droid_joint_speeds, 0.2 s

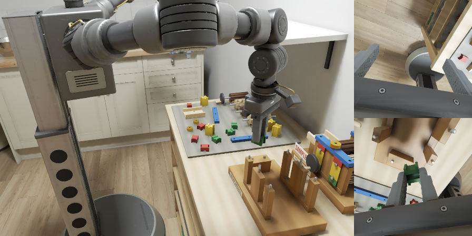R joints 120 62 -128 96 -78 13 2, 478 -512 184, 0 1 -100, -88 -48 0, 23. L joints 118 34 -125 97 -70 21 149, 551 310 220, 0 0 -100, 0 -100 0, 110. Torso joints 739. Base. Camera 85 -1048 575, 25 85 -46, 95 -31 -5

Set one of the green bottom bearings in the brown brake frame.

[-0.19, -0.20, -0.09, -1.29, -0.02, 0.29, 0.13, 1.00, 0.00, 0.00, 0.00, 0.00, 0.00, 0.00, 0.00, 0.00, 0.000, 0.000, 0.000, 0.00]
